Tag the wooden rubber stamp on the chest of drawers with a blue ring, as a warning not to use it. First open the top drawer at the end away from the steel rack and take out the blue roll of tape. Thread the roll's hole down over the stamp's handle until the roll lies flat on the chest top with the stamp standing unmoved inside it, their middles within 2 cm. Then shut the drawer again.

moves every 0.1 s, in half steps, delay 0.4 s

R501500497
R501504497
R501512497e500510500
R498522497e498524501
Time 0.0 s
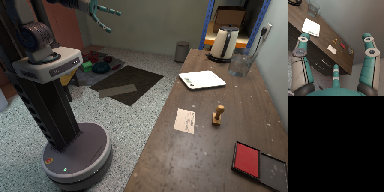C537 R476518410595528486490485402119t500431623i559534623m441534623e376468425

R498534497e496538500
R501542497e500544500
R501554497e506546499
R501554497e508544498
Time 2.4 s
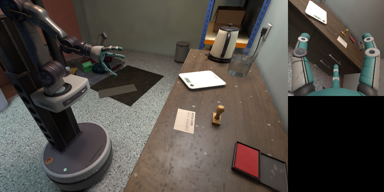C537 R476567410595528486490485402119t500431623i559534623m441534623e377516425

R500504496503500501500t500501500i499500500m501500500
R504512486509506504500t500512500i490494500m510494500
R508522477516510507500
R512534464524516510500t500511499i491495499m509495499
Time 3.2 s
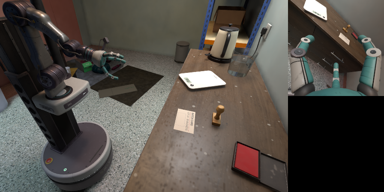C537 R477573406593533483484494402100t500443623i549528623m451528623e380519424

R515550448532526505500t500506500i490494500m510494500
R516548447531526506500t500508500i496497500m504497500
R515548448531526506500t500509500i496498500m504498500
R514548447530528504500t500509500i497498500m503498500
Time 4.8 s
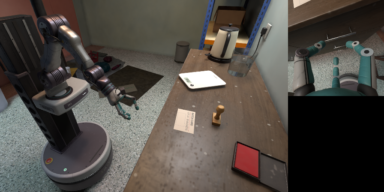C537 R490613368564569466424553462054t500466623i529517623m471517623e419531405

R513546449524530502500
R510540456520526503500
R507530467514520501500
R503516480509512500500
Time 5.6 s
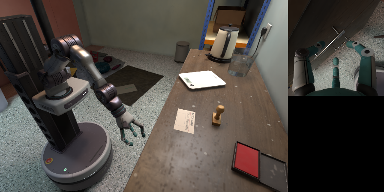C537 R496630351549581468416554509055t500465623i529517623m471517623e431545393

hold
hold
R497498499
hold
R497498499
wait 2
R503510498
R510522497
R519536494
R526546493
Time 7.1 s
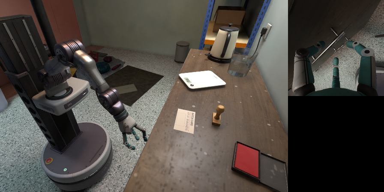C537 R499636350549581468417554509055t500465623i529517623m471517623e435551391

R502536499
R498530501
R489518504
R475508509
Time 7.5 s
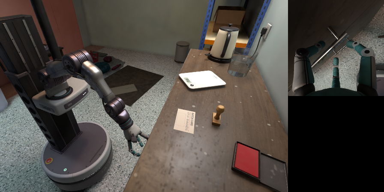C537 R503646349549581469417554509055t500465623i529517623m471517623e439559389

R464502513
R453500519t500503500
R439498527t500506500
R426500532500500500500t500506500
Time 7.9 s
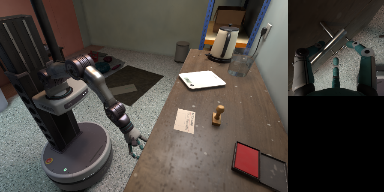C537 R501650350550581469417554509057t500463623i529517623m471517623e440561388

R417500535498500501500t500507499
R411500538499500503500
R411500538500500504500t500506499
R411500538501500506500
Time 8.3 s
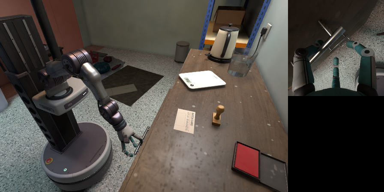C537 R490651354549581468417554509057t500463624i529517623m471517623e437555389

R413498537503500510500
R413498537505500513500
R415498536507500517500
R415496536511500519500
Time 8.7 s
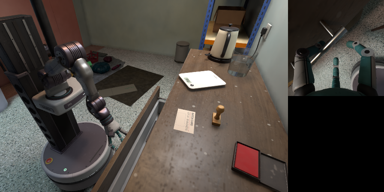C537 R473650362547582467415552509054t500467623i529517623m471517623e432549390

R415494536515504523500t500502500
R418494537521508525500
R425494537523512524500
R434494537524518523500t500501500
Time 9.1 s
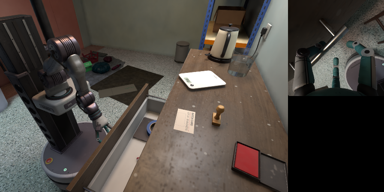C537 R457650370538588471410543512054t500467623i529517623m471517623e427543391

R443494534523522521500
R450494530522524520500
R463494523518520515500t500499500
R473496517510514510500
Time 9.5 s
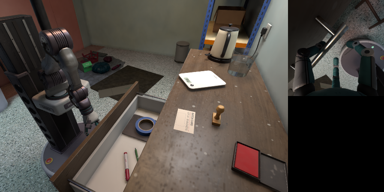C537 R443649377524595481406528522053t500468623i529517623m471517623e423538393

R486498508506506506500
Rt500499500
hold
hold
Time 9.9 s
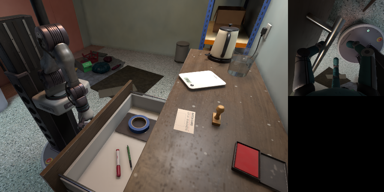C537 R434648383510599492409512539054t500467623i529517623m471517623e419535394

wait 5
R503484498
R505464497t500505500i496498500m504498500
R505440502499500498500
R506424506499498498500t500505500i496498500m504498500
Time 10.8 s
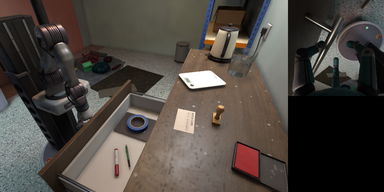C537 R432648384508599493409510540054t500466623i529517623m471517623e419535395

R504406516499494498500t500500499i496498500m504498500
R506394527498490497500t500508498i491495497m509495497
R511390533497482495500t500517495i480489492m520489492
R520396532496472497500t500504500i496498499m504498499
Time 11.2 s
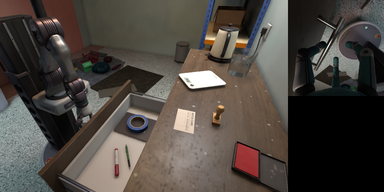C537 R434637384509599493409511540047t500470623i526515623m474515623e411528402

R529412527497464499500t500496502i505503503m495503503
R537430521496460500500
R540448514496460500500
R543462511496460500500
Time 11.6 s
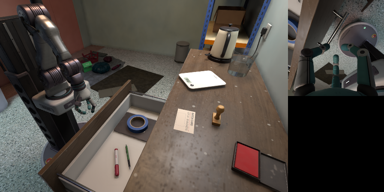C537 R436616389512599492405514528019t500482620i513507619m487507619e394520417

R545474507496460500500
R546482504496460500500
R545488502494460501500
R545492502494458501500
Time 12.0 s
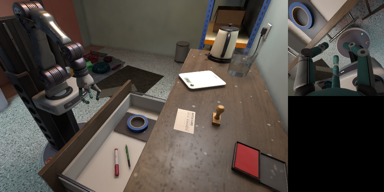C537 R443604393514599492401514501039t500473623i522513623m478513623e391519420

R544496501494458501500
R542500502494460501500
R539504501494460501500
R536508503493460499500
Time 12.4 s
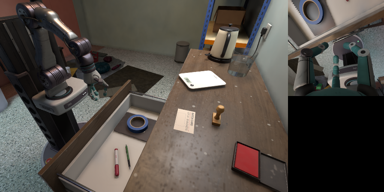C537 R452601393515599493405513473040t500473623i523513623m477513623e396520418

R534510504493460499500
R534512504492460498500
R531514503492460498500
R530516504492460498500
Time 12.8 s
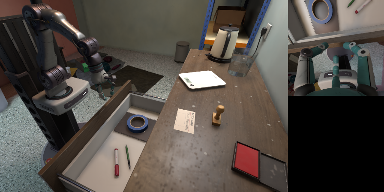C537 R461602393516598493416510446040t500473623i523513623m477513623e403522416

R528516505492460498500
R528518505492460498500
R526522506492460498500
R526524506491460496500
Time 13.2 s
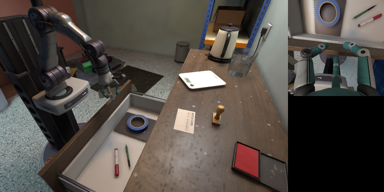C537 R467605394519598493435507425040t500473623i523513623m477513623e408523415

R524524507491462496500
R523524508489462497500
R523526508489460497500
R523526508489460497500
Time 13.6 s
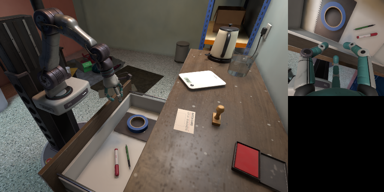C537 R473609395522597493458503409040t500473623i523513623m477513623e413525414

R520528507489462497500
R520528507489462497500
R518530508488460495500
R519530510488462495500
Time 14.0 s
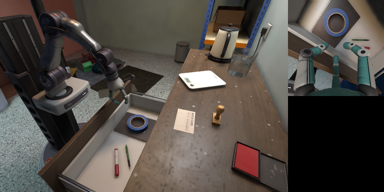C537 R477614397526596492481497402040t500473623i523513623m477513623e416527414

R517530509488464495500
R516526507489468497500
R509516504
R503504501497492499500
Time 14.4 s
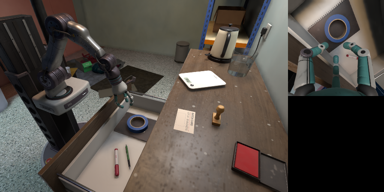C537 R482621399530595492511488401040t500473623i523513623m477513623e421530414

hold
hold
hold
hold
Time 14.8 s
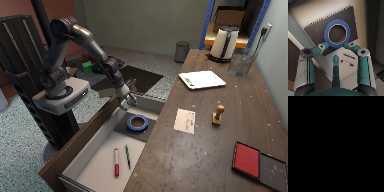C537 R485624400533594492526483405040t500473623i523513623m477513623e424532414

hold
R496516497502502503500t500502500i499499500m501499500
R493536495503502510500
R489558492505502518500
R486570492505502522500
R486564492505502518500
R490546494503502514500
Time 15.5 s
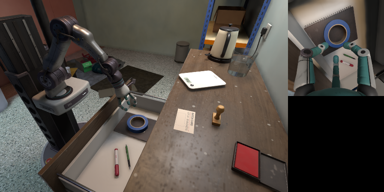C537 R484626400531595492526484405038t500474623i522513623m478513623e426533413

R494524497
R496508497
hold
hold
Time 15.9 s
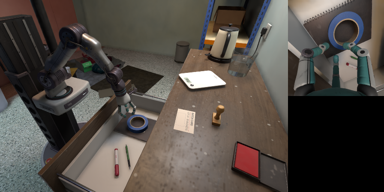C537 R482639399519598495526490404037t500475623i522512623m478512623e434541411

hold
hold
hold
hold
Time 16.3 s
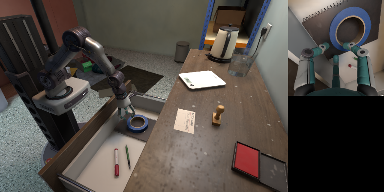C537 R481641398516599496526491404037t500475623i522512623m478512623e435541410

hold
R499512498501500502500
R499528498502500503500
R498540497501500506500
R498540497t500505500i495497500m505497500
R499536498
R500530500t500505500i495497500m505497500
R499518498t500505500i495497500m505497500
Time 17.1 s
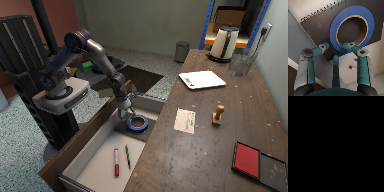C537 R481646398514599496526493404037t500475623i522512623m478512623e438545409

R499508498t500505500i495497500m505497500
R497504499i495497500m505497500
Rt500500499i499500499m505497499
Rt500503499i494496497m504498498
